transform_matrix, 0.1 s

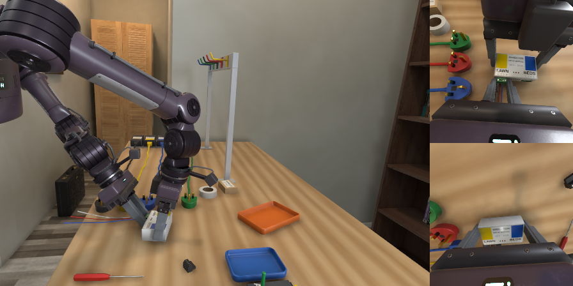R 530 -249 21, -20 5 -98, -27 -96 0, 89. L 486 -208 18, 59 -16 -79, -27 -96 -1, 21. Camera 487 -835 364, 26 94 -23, 96 -26 5
right matrix: 0.941 -0.274 -0.198 0.530 -0.268 -0.962 0.055 -0.249 -0.206 0.002 -0.979 0.021; gripper: 0.089
left matrix: 0.758 -0.268 0.594 0.486 -0.215 -0.963 -0.160 -0.208 0.615 -0.007 -0.788 0.018; gripper: 0.021

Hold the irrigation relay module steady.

right matrix: 0.942 -0.282 -0.180 0.532 -0.277 -0.959 0.054 -0.250 -0.188 -0.001 -0.982 0.022; gripper: 0.080
left matrix: 0.765 -0.277 0.582 0.481 -0.221 -0.961 -0.166 -0.207 0.605 -0.002 -0.796 0.017; gripper: 0.000
